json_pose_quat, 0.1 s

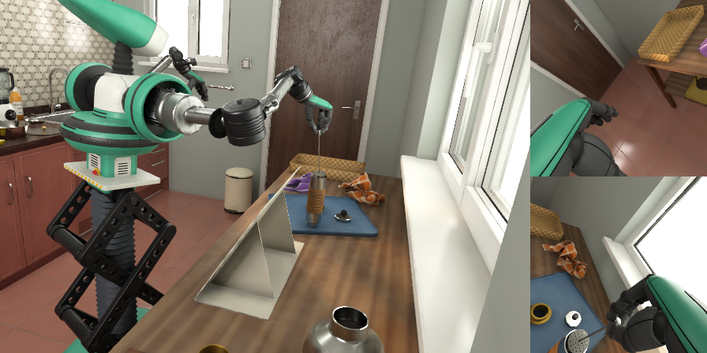R 487 -434 362, 20 -6 -98, 93 -31 21, 2, tips 16 37 125, 24 53 126, 6 56 126, -10 42 59, -22 40 54. L 546 295 367, 0 0 -100, -100 0 0, 96, tips 15 12 123, 21 -106 124, 4 -106 125, -13 -107 122, -28 -104 102. Base. Camera -602 -1156 597, 72 62 -30, 67 -74 7
{"right": {"position": [0.487, -0.434, 0.362], "rotation": [0.083, 0.807, 0.581, 0.065], "gripper": 0.002, "thumb": [0.016, 0.037, 0.125], "index": [0.024, 0.053, 0.126], "middle": [0.006, 0.056, 0.126], "ring": [-0.010, 0.042, 0.059], "little": [-0.022, 0.040, 0.054]}, "left": {"position": [0.546, 0.295, 0.367], "rotation": [0.001, 0.708, -0.707, 0.000], "gripper": 0.096, "thumb": [0.015, 0.012, 0.123], "index": [0.021, -0.106, 0.124], "middle": [0.004, -0.106, 0.125], "ring": [-0.013, -0.107, 0.122], "little": [-0.028, -0.104, 0.102]}, "base": [0.000, 0.000, 0.000]}

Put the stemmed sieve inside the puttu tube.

{"right": {"position": [0.487, -0.433, 0.357], "gripper": 0.000, "thumb": [0.015, 0.044, 0.123], "index": [0.024, 0.051, 0.125], "middle": [0.006, 0.051, 0.123], "ring": [-0.011, 0.042, 0.059], "little": [-0.021, 0.040, 0.054]}}
